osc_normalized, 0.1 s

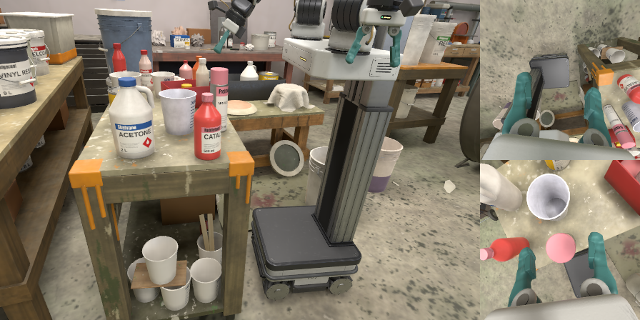R 430 21 1077, 50 -4 -87, -12 -99 -2, 72. L 148 460 1115, 0 0 -100, 94 -34 0, 72. Camera 505 1033 1190, -14 -88 -46, -99 14 5

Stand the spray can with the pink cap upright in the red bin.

[0.005, 0.005, -0.047, -0.025, 0.019, 0.009, -1.00, 0.000, 0.000, 0.000, 0.000, 0.000, 0.000, -1.00]
